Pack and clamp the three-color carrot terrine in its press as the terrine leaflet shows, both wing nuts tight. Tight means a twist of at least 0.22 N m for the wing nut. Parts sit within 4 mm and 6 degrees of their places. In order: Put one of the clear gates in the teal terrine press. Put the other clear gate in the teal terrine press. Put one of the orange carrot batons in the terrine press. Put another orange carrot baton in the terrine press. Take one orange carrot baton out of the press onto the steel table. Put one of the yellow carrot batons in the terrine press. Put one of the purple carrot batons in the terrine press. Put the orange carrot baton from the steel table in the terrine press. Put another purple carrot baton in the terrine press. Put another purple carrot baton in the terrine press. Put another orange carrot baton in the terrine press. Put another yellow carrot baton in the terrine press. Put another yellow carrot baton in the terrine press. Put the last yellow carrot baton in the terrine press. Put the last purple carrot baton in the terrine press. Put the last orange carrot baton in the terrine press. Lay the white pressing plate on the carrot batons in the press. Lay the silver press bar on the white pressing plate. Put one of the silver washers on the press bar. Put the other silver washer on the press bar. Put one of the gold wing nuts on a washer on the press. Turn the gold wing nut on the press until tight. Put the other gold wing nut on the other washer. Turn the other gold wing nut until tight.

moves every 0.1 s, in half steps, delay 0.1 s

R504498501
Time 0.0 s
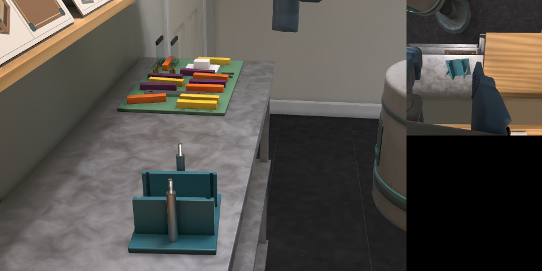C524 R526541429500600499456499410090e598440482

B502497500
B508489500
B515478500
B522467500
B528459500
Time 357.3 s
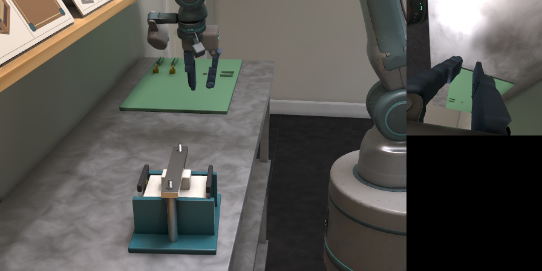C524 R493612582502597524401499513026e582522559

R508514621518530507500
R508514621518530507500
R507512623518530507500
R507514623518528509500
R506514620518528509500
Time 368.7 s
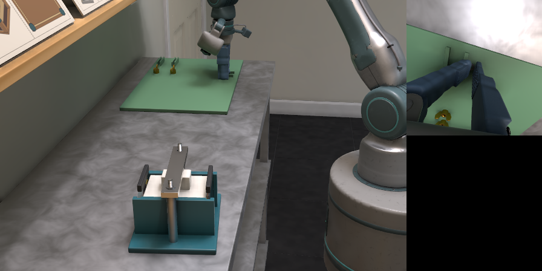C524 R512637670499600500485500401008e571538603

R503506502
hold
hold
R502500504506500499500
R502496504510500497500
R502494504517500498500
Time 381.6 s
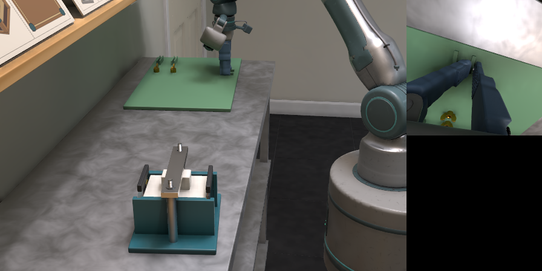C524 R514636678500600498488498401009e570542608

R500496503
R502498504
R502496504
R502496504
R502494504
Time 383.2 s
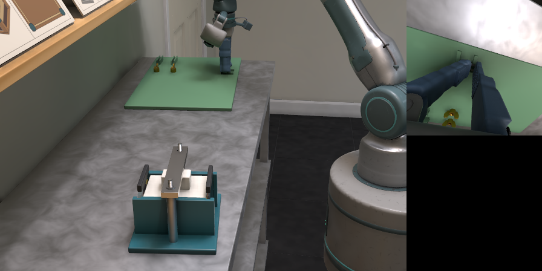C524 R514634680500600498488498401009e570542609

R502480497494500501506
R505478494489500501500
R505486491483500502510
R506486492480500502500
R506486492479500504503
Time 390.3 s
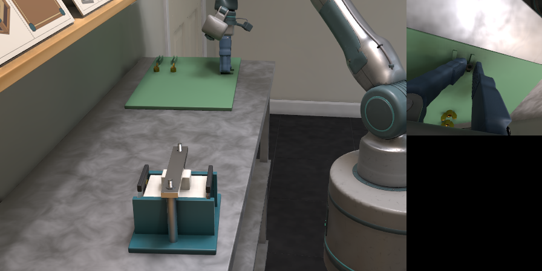C524 R513635679496597475490475404017e569551619

R501510498
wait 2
R501498498
R501496498
R500496500
R500496500502500501497
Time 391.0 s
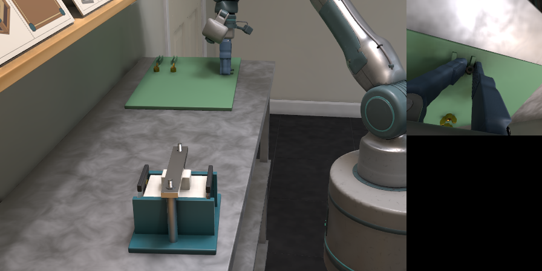C524 R514637679496597475490475404017e568551619

R500498500
R501500498
hold
R502500497501500498497
hold
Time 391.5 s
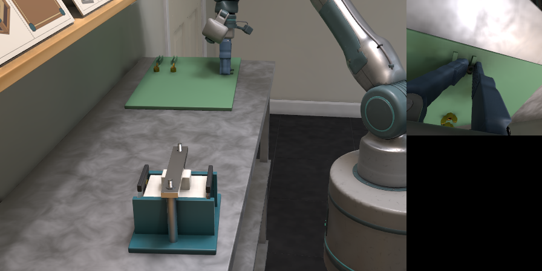C524 R513637680496597476490475404014e569551619

hold
hold
R501484498
R501466498
R501452496
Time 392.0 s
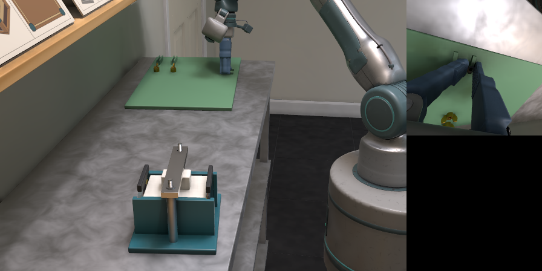C524 R514635680496597476490476404014e568551619

R500452490
R497462475500498500500
R496476453
R492480424500496500500
R489478402500494500500
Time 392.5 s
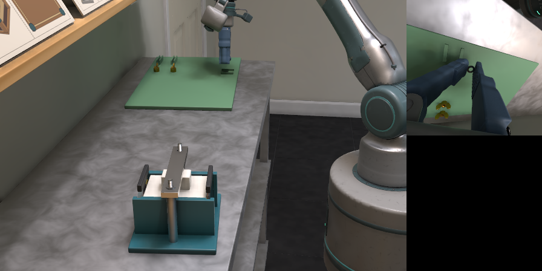C524 R513626673497597476491476403014e570546614

R487476388500492500500
R487476382498492499500
R486474379498494499500
R485474378499494502500
R486474376499492502500
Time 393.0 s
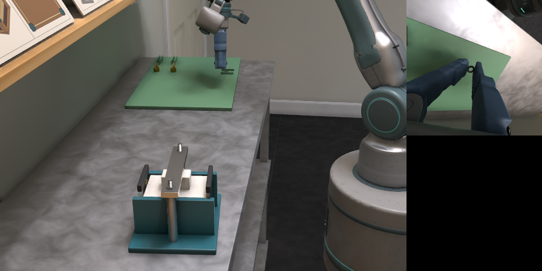C524 R509620642498597476497476403014e574533595

R488474378498492499500
R485474378498494499500
R485476378497494500500
R485476378497492500500
R486476379499492502500
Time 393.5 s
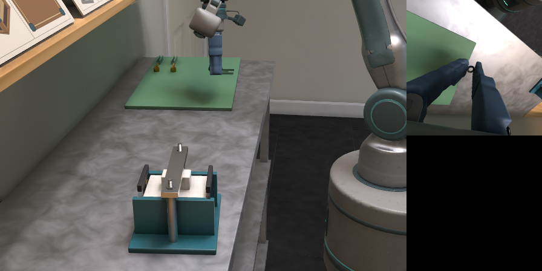C524 R505615609500597476503476403014e581524577

R485474378499494502500
R485474378497494500500
R485476378497492500500
R485478378497492500500
R485478378497494500500
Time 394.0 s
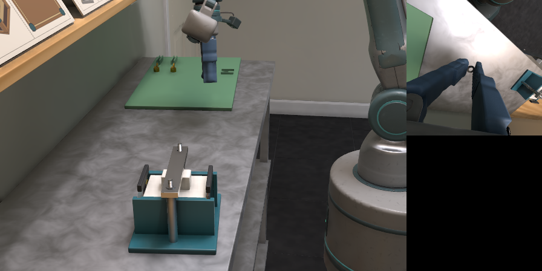C524 R501609576502597476510476403014e587521565

R485478378497494500500
R485478378497492500500
R485478378497492500500
R484480379497494500500
R485484378497494500500
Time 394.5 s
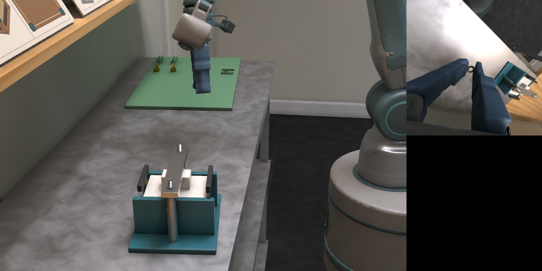C524 R497604543504597476516476404014e588520558

R485486378497492500500
R483488377497492500500
R483492377497494500500
R484496379497494500500
R484502385497494500500
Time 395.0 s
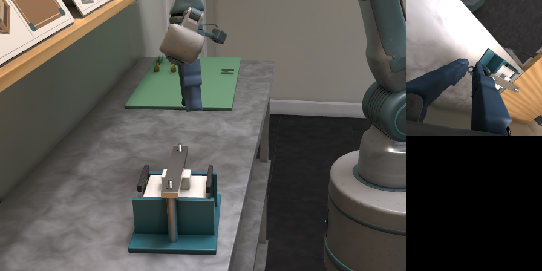C524 R493601510506597476522476406014e581523550

R485506394497494500500
R489510414497496500500
R492512440
R495514468497498500500
R499518489
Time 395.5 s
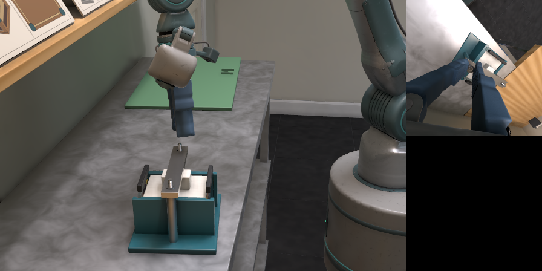C524 R489604487507597476526475407014e572527540

R501512498499500502500
hold
hold
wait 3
R503496502
R502496504
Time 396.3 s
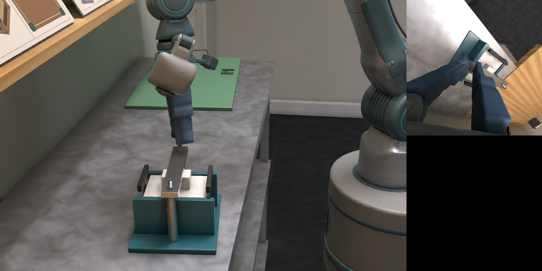C524 R489607486507597476526475407014e571528539

hold
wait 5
R500498503
R499498504497500500500
hold
hold
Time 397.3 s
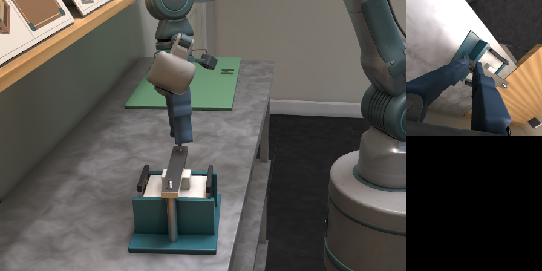C524 R489607487507597475526474407014e570528540

R503496500
hold
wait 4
R499504494
R496512489500498500500
R497514490
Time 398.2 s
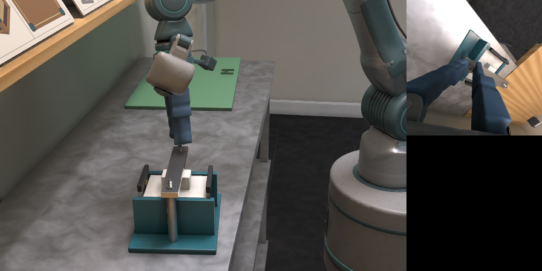C524 R488607486507596474527474407014e570528539

R500510497
hold
hold
hold
R504500501
R504502501
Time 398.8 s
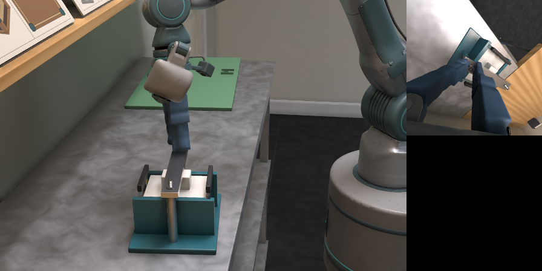C524 R487610485507596475527474407014e569529539

hold
R502498501
hold
hold
R503496500500500500512
hold
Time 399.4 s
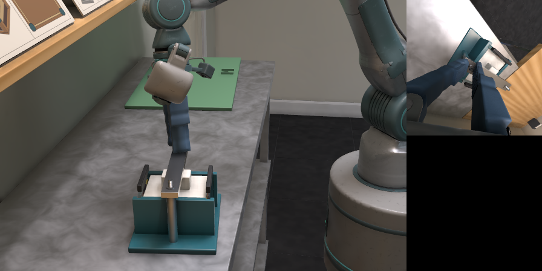C524 R488610485507596475527474407014e569529539

hold
R503498502
hold
hold
hold
R503484500
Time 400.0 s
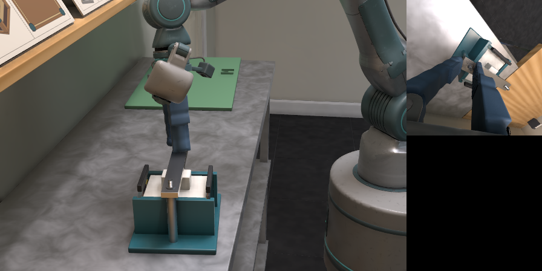C524 R488610485507596475527474407025e568529538

R503468500
R503460502
R504464514500502500500
R500474538500504503500
R499486566502504504500
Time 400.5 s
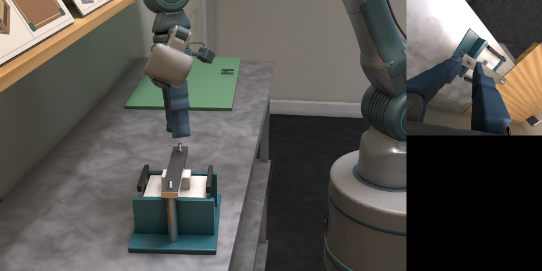C524 R488603487507596475526474407026e570528539

R499492594503506505500
R497496613505506507500
R497498623507508508500
R495502624507508508503
R497506626507508508500
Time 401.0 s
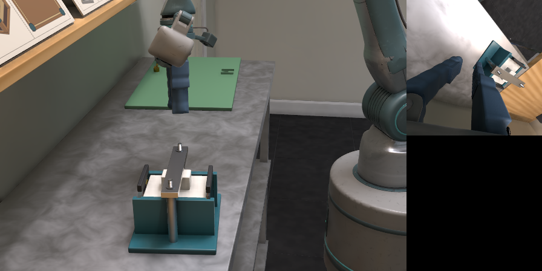C524 R486602515499597478522478405026e577524549

R495508624507508508507
R495510624508508509500
R494512626508508509504
R494512626507508508500
R494512626507508508503
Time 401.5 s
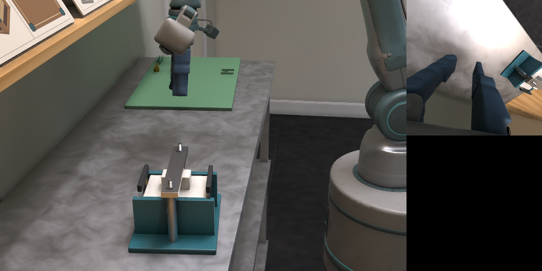C524 R484605549491598483516484403037e583522557

R494514626507508508500
R495516624508508509504
R494516626508508509500
R494516626507508508504
R493516625505508509500
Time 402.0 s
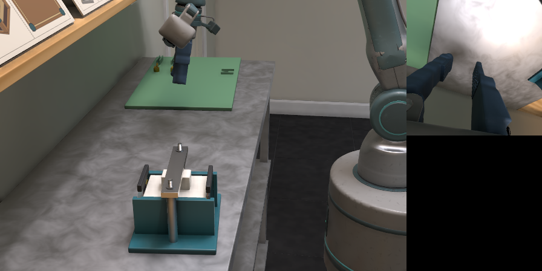C524 R482610583482598488510490401047e582522564

R493518625507508511503
R494516623507508511500
R493518625505508509500
R493518625505508509500
R493518625507508508500
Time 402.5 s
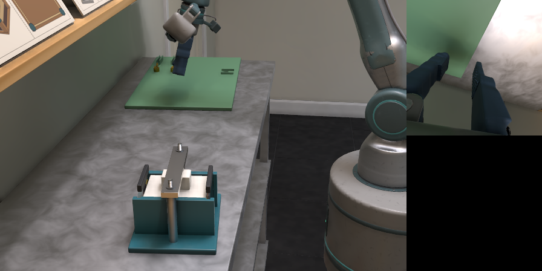C524 R480615617473596493504494400051e577525575

R491516623505508509500
R490516625505508509503
R493518625505508509500
R491518623507508511500
R491518623506508512500
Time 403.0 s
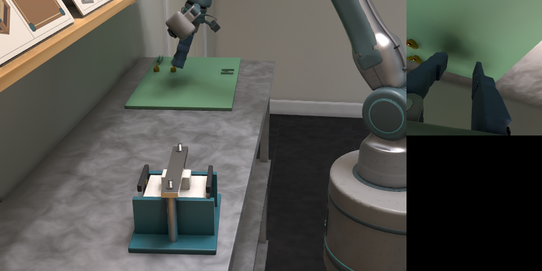C524 R478620651466594498497497400054e570532591

R492516622504508511500
R491516613505508509500
R491514598504506508500
R493508569503506505500
R497504546503504505500
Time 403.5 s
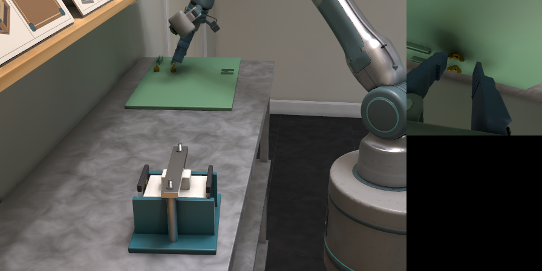C524 R476625681459591503491499400054e565544608

R497498520
hold
R500496497
hold
hold
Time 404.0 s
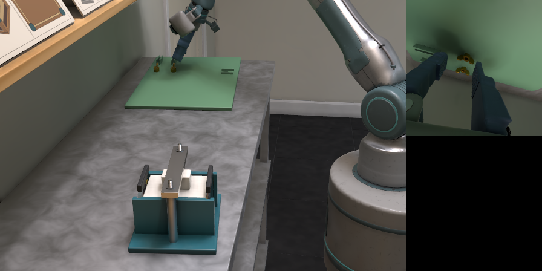C524 R475625685457590505490500401054e564547611

hold
R499498494
hold
hold
R501496496
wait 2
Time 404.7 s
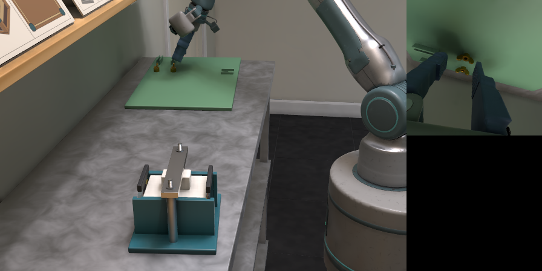C524 R475625685457590505490500401054e564547611

hold
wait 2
R494510498
R486522499
R479532501501500498500
R479534501
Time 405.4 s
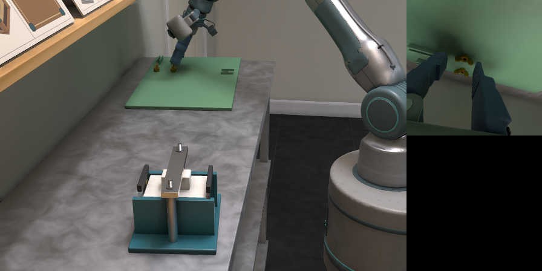C524 R473629685457590505490500401054e563549612

R484530500
R490522500
R494510498
hold
hold
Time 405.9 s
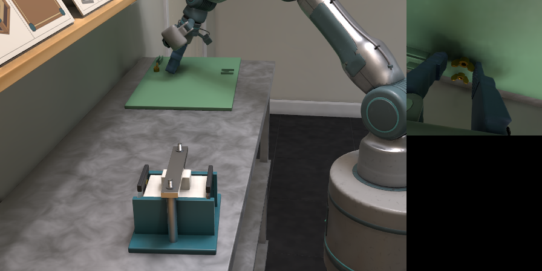C524 R469635685458590505490501401054e559553614

R501498498500500500460
R501498498500500500460
R501498498500500500460
R501498498500500500460
R501498498500500500490
R500498497500500500490
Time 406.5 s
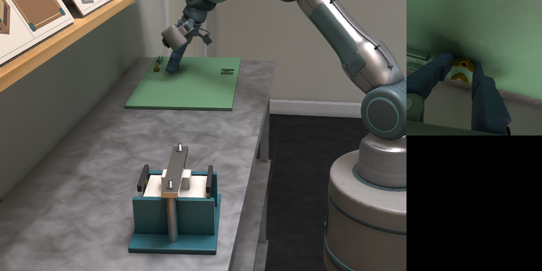C524 R469635685458591505490500401044e559553614

R500498497500500500490
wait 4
R501480498
R502464497
R503454493
R502456484
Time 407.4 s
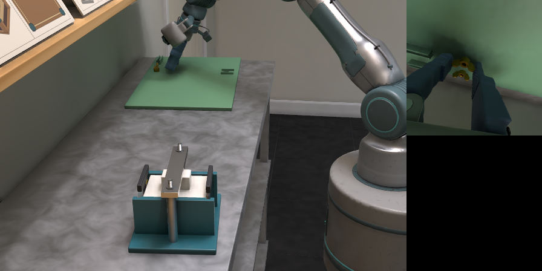C524 R469632686458591504490500401044e560553614

R503466461500498500500
R504480437500494500500
R507482411501492498500
R511478391501492498500
R511476378500492500500
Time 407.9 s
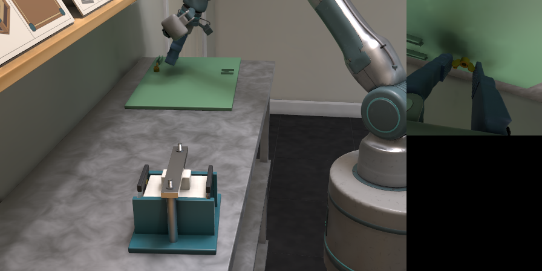C524 R470625673458591503493500400044e563544605

R510478375498492499500
R510480375498492499500
R510478375498490499500
R511476373498490499500
R511478373498492499500
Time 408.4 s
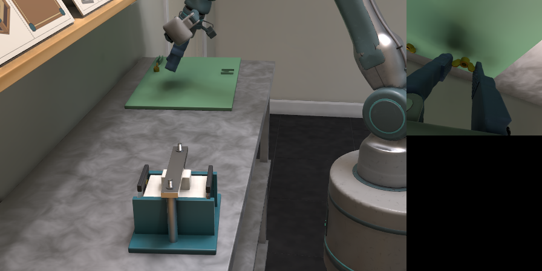C524 R473619640458591501500501400044e573530585

R510478375498492499500
R509478377498490499500
R509478377498490499500
R510478375498490499500
R510478375498492499500
